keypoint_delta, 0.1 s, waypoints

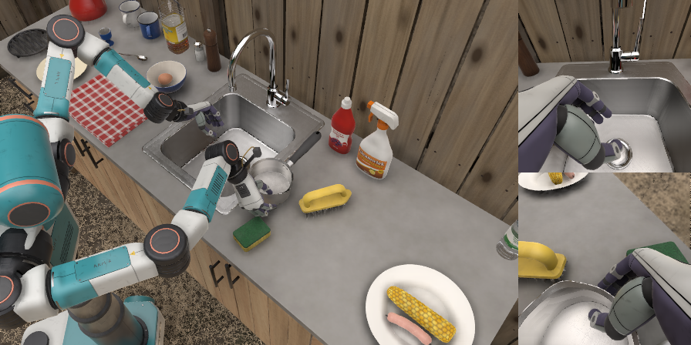R -7 1129 733, 53 78 34, 13 32 -94, 30, tips 15 25 122, 21 70 123, 4 70 123, -12 71 119, -28 72 108. L -179 1096 998, 52 83 -21, -37 0 -93, 34, tips 15 -21 122, 21 -69 123, 4 -70 123, -12 -71 120, -27 -73 107. Camera 2079, -3 80 59, 100 4 0

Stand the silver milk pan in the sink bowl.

R499497498500498507502501498t500501500i500500500m500501500r500500500l500500500 L500500500500500505497500496t500496499i499500500m500501499r500500500l500499500
